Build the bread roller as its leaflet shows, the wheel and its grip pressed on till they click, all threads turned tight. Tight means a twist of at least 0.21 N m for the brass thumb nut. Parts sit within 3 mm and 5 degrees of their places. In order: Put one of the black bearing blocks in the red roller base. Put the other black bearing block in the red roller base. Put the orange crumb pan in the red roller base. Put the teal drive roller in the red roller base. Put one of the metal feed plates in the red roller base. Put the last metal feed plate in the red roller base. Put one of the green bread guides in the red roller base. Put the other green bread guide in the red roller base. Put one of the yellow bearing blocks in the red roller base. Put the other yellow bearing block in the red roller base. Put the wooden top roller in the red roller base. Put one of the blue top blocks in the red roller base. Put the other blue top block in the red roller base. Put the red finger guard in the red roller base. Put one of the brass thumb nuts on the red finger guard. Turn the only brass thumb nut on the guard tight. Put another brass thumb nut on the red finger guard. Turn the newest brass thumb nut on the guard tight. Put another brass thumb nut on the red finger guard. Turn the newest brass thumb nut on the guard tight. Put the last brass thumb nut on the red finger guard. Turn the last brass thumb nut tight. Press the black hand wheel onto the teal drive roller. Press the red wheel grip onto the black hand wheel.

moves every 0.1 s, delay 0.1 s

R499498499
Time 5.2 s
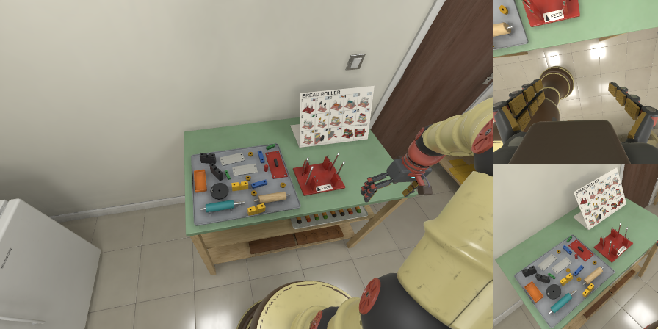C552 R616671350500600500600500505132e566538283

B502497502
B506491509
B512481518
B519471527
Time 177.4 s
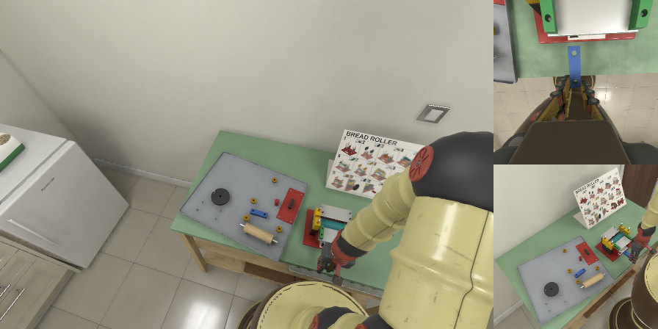C552 R568728305500600501596500472020e561557289

R500510500
R501504501
hold
hold
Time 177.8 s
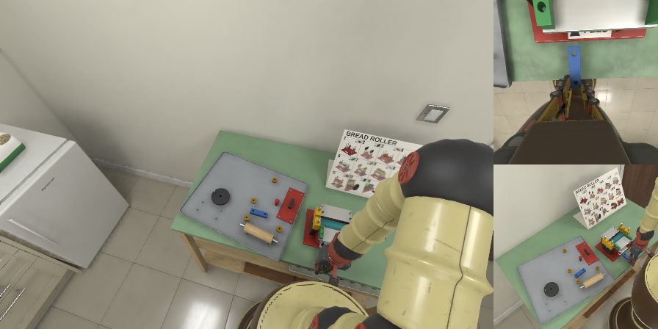C552 R569732306500600502596500472020e561560290

hold
hold
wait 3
R501499499
hold
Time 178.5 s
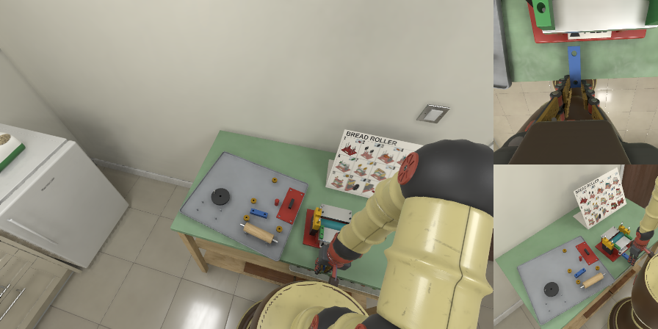C552 R569732306500600502596500472020e561560290

hold
hold
R501499506
R503500513
R505500519499500500500
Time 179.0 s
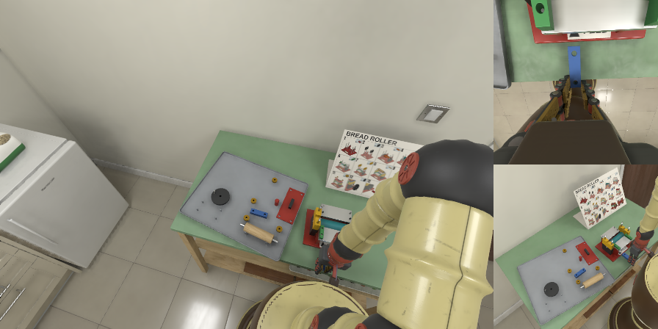C552 R569732308500600502596500472020e562560293

R506500521
R506499521
R506499519
R505498515
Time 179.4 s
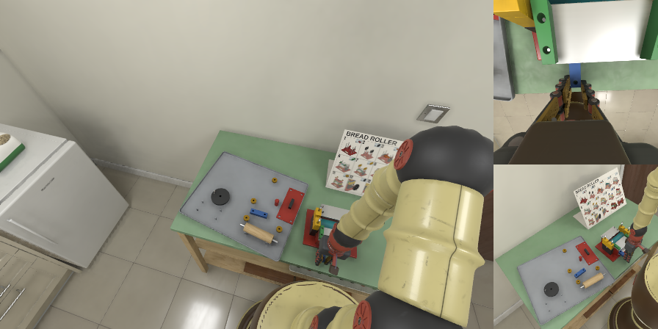C552 R571733316500600500596500472020e563561298

R505498511
R505498506
R506499502
R507499500
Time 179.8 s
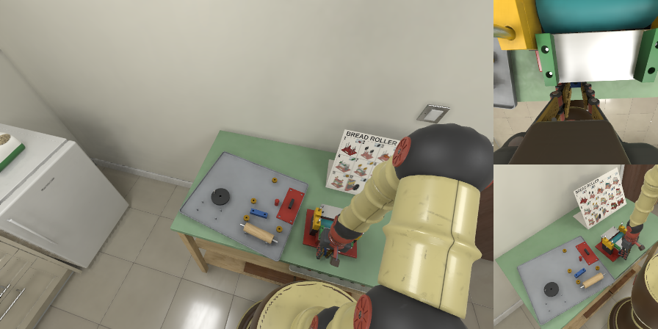C552 R574733320500600500596500472020e564561299

R507499500
R506498500
R505498500
hold
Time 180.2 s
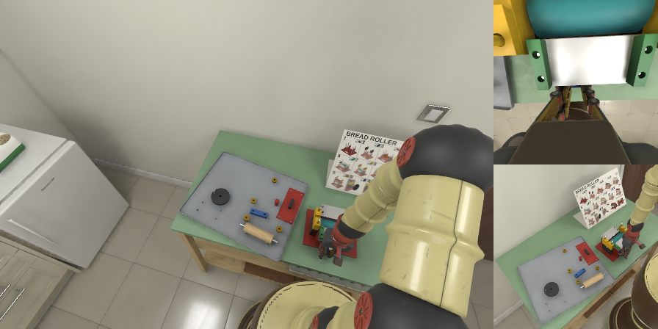C552 R576733321500600501596500472020e566562299

R501499499
hold
hold
hold
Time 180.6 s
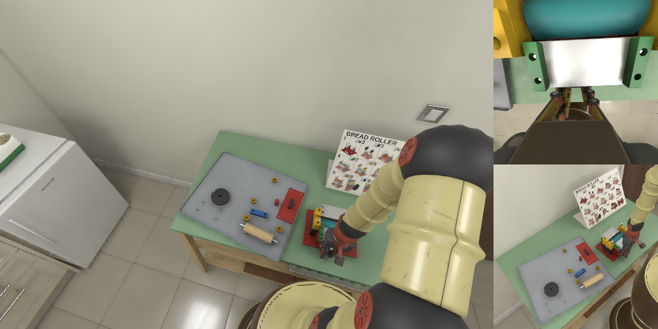C552 R577733321500600501596500472020e566562299

R498498494
R496498489
R494498482
R492497477
R490496473
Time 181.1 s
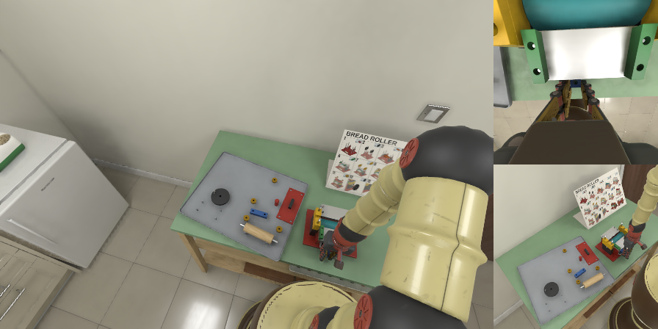C552 R575732316500600501596500472020e565561296

R490496472
R492497476
R495496483
R497489491
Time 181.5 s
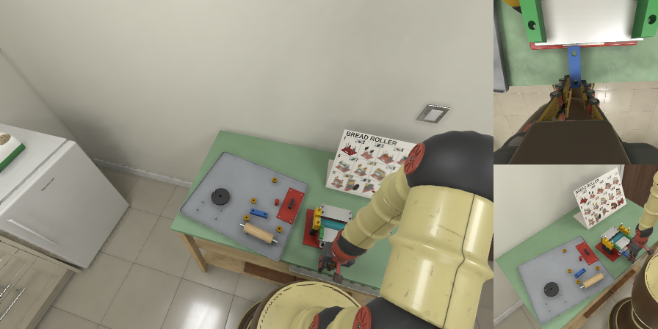C552 R572731306501600501596500472020e564559293

R499480496
R500466498
R500454499
R499445501
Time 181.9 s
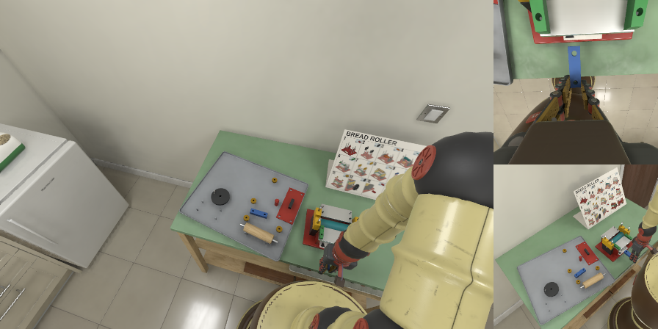C552 R571722305501600501596500472020e558549281

R497443503499499500500
R493446512499497500500
R487452521499496500500
R480463534500494501500
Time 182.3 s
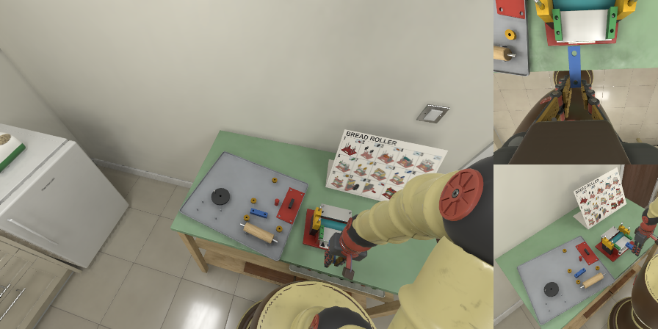C552 R569700309501600501597499474020e548537264

R475475543500492501500
R472487548500490501500
R471495549500490501500
R470502549501490502500
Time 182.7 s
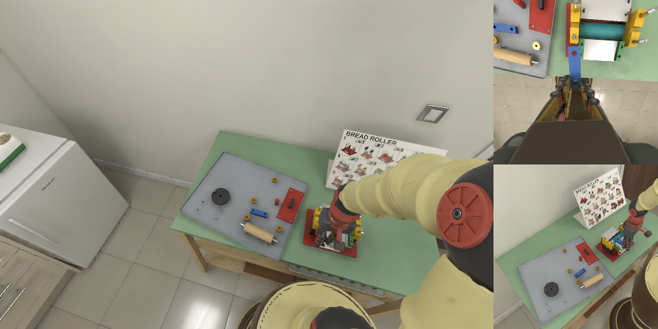C552 R560692325502600500599498486020e545537269

R470507548501490502500
R471512547501490502500
R472517547501490501500
R472520546501490501500
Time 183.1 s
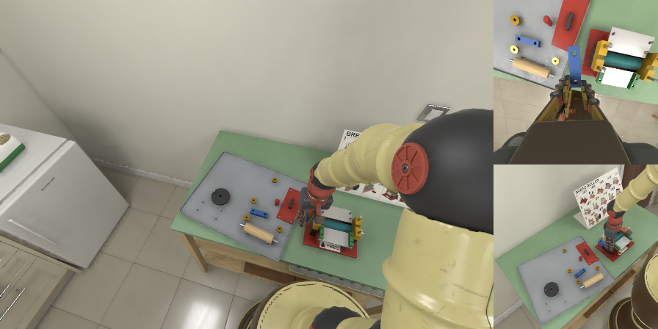C552 R548695344501600500600499499020e543542286

R472522545501491501500
R472523545502491501500
R473523545502490501500
R473523545501490501500
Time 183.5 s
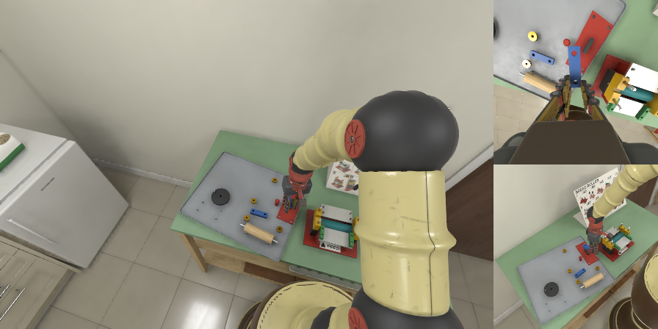C552 R537705362501600500599499512020e538551303

R473523545501490501500
R473524545501490501500
R474525543502491501500
R479533533502493501500
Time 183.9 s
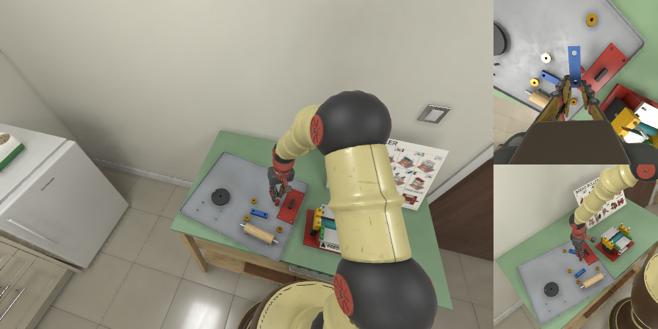C552 R527714380501600499597500526020e533563318

R487541521502495501500
R494541509
R499533503
R500521499
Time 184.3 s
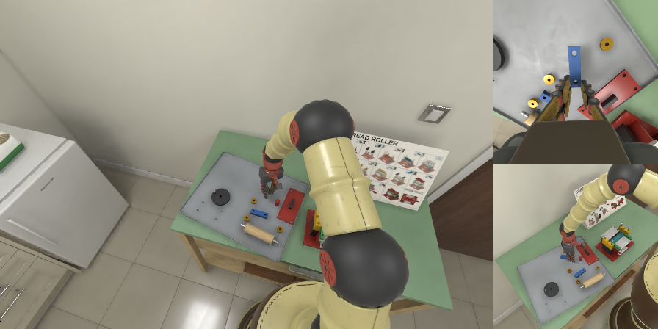C552 R522729388500600500595500531020e530575328

R501512499
R500506500
R501506499500500500512
R501505499
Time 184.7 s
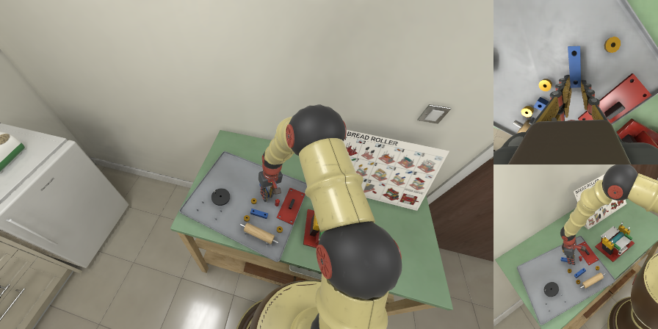C552 R522735388500600501595500531020e530578330

R501503499
hold
R501499499
hold
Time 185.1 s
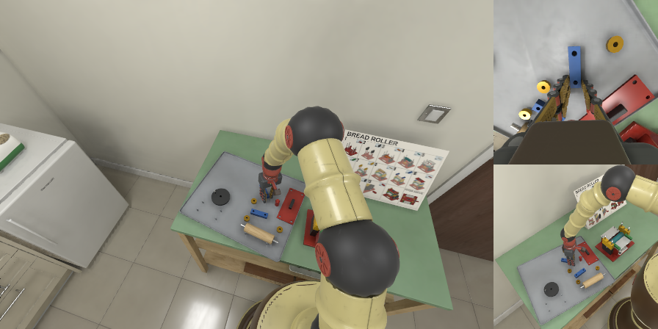C552 R522736388500600501595500531033e530579330

hold
hold
hold
R501489499
R501478498
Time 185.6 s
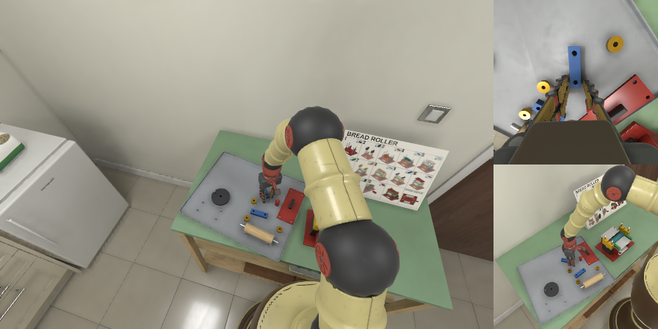C552 R522736388500600501595500531032e530578330

R500461496500498500500
R499454490500496500521
R495456480500490500500
R492469466499484500500
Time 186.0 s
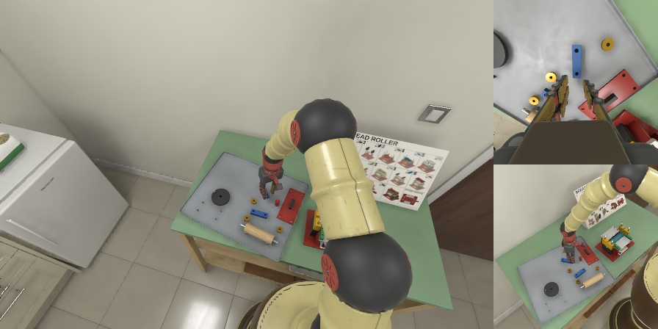C552 R521720384500600502593500537032e530566321

R490485459499481500500
R490494458499480500500
R490499457499479500500
R490499457499479500500
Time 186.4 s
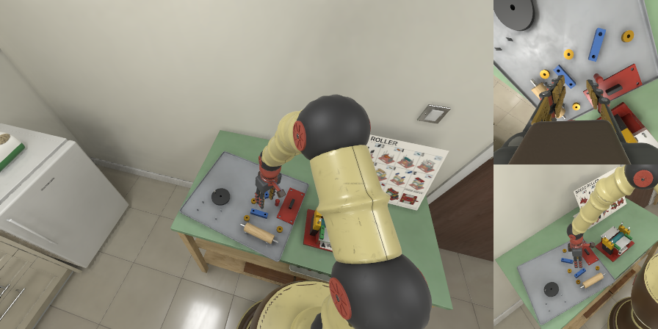C552 R516716369500600501579499561054e528559311

R490499456499479500500
R490499456499479500500
R490500456499480500500
R490501459499481500500
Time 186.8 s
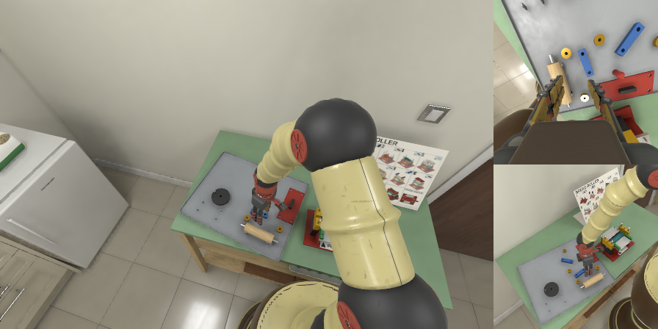C552 R511716352500600501558499581053e525555303

R493510469499486501500
R496518482500491501500
R500519493
R501512498
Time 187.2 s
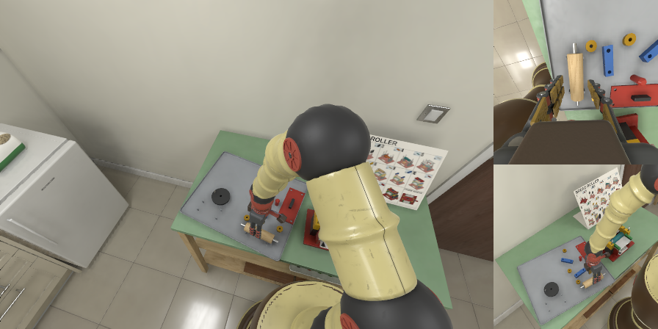C552 R509723343500600500546499589053e523557304

R501504499
R501501498500500500500
hold
hold
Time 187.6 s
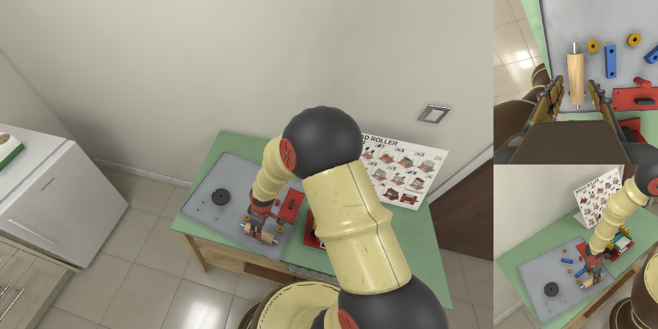C552 R509724343500600500546500589053e522558305

hold
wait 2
R502498500
hold
hold
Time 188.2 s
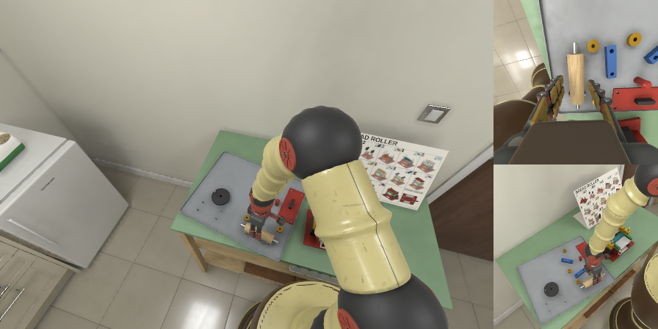C552 R509724343500600500546500589053e522558305

R501498499
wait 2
R502505499
R502512499
R502518499
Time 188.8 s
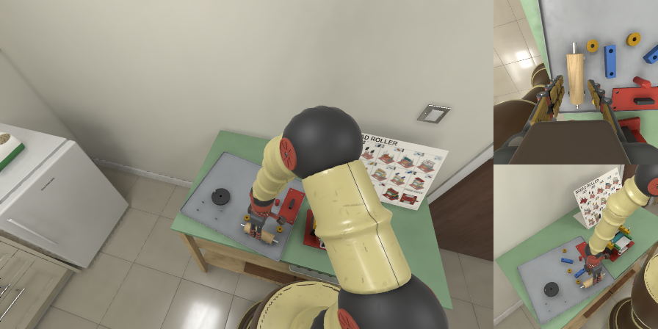C552 R510726344500600500546500589053e522560307

R501519499500500500460
R501516499500500500460
R501511499500500500460
R501504499
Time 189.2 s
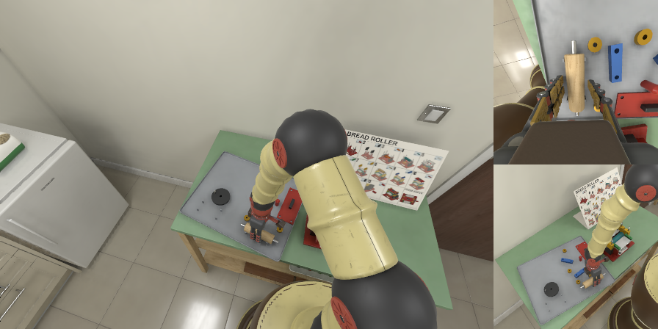C552 R510733343500600500546500589052e520565311

R501501499500500501460
R501499499500500501460
R502499499500500500490
R501499499500500500490
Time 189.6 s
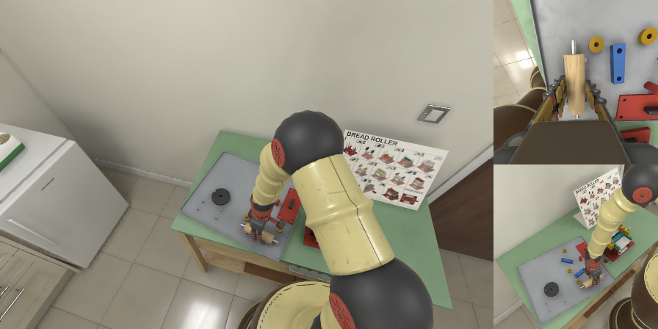C552 R510734343500600500546500589038e520566311

R501499499500500500490
hold
hold
hold
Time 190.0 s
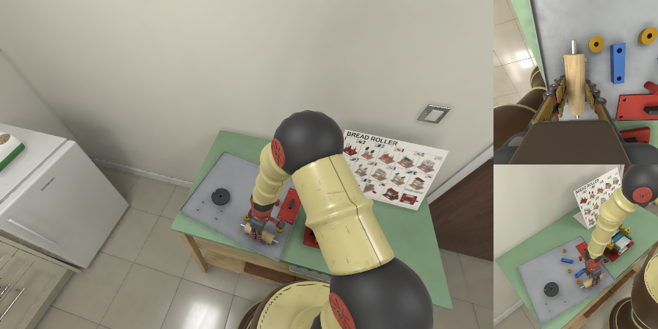C552 R510734343500600500546500589038e520566312

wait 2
R501490499
R502479499
R505465500501499500500
R512456499
R526454500500498500500
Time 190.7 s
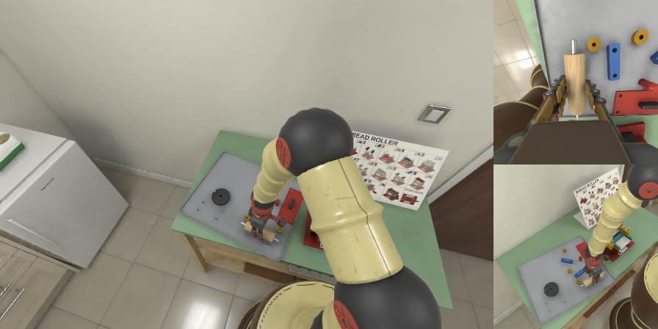C552 R511725343500600500545500589038e524557303

R541459501499497500500
R549463501499497500500
R551464502500497499500
R551463501500496499500
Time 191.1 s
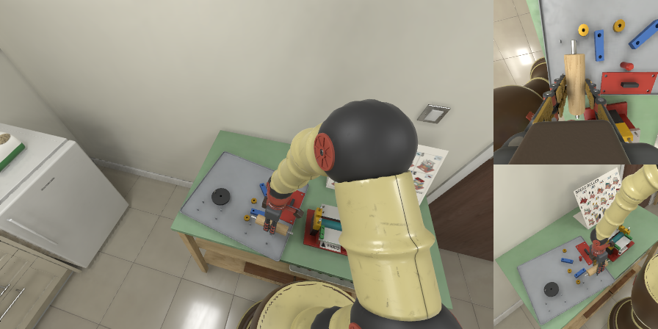C552 R526709344499600500542500591038e536547293

R550464501500496499500
R550464501500496499500
R551465501500497499500
R554467501499497499500
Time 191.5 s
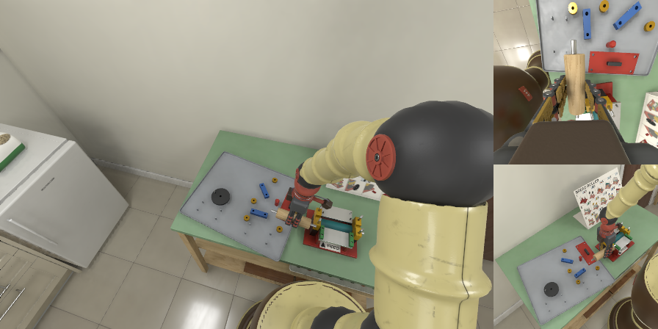C552 R546695344499600501536500593038e544540282

R556472501499496499500
R558479502500496498500
R560486502500496498500
R560493502500497499500
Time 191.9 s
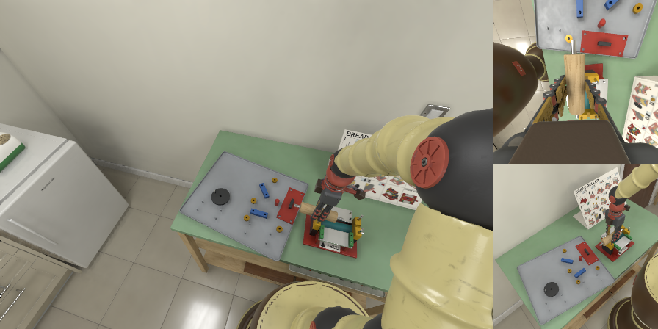C552 R568686345499600501532500595038e551538278

R557499501500497499500
R542509501500498499500
R524518500500498498500
R508519499
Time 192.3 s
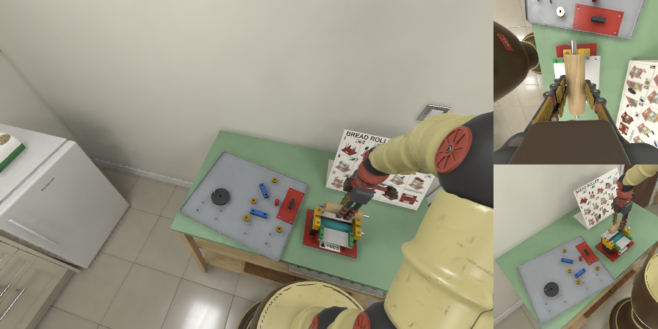C552 R587687345498600500528500596038e557541283

R501512500
R499504499
hold
Re498509496
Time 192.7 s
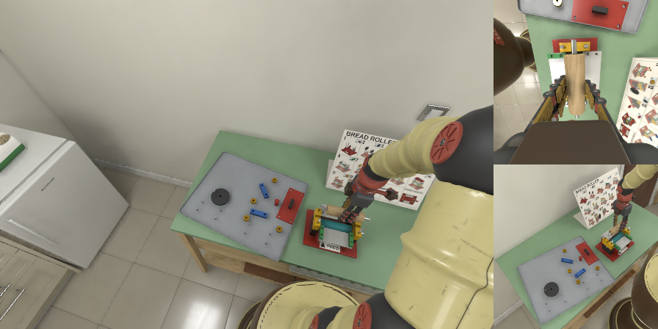C552 R588692345500600500527500596038e559542284

Re497509497
hold
hold
hold
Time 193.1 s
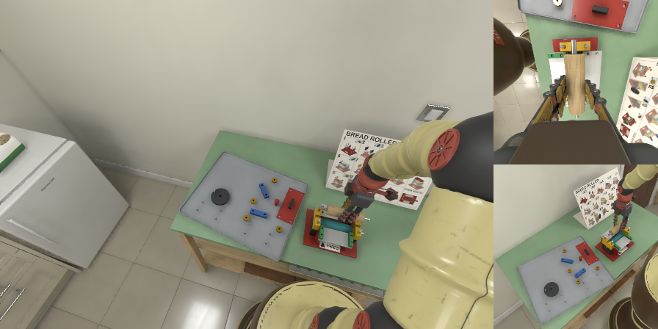C552 R588692345500600500527500596038e558544284

hold
R499498499
R498499498
hold
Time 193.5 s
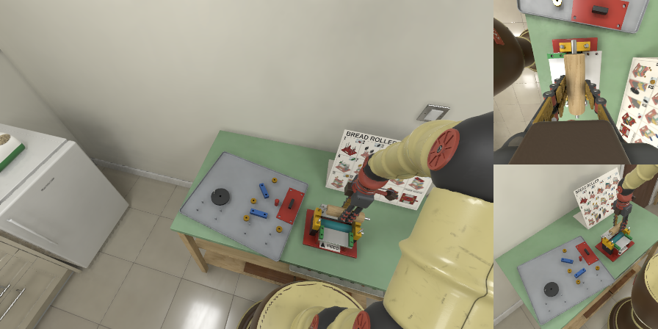C552 R588692345500600500527500596038e558543283

R498498498
hold
hold
hold
R500506499
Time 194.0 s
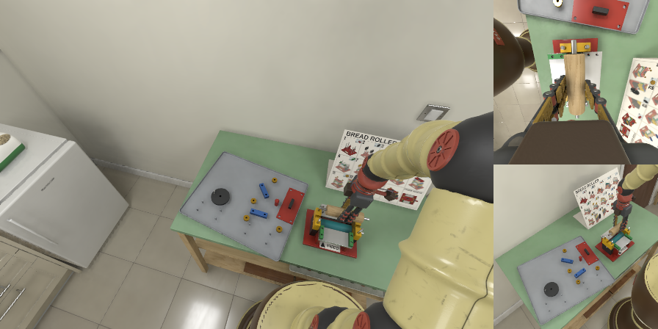C552 R588692345500600500527500596038e558543283

R500514500500501500500
R500525499
R500528500
R499526499
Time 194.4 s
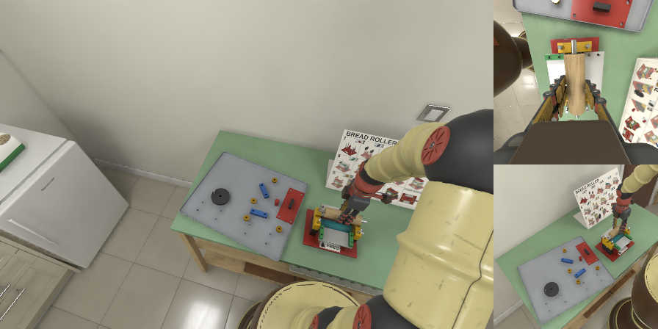C552 R588702345500600500528500596038e561548290

R499519499
R500512498
R499508498
R499506499
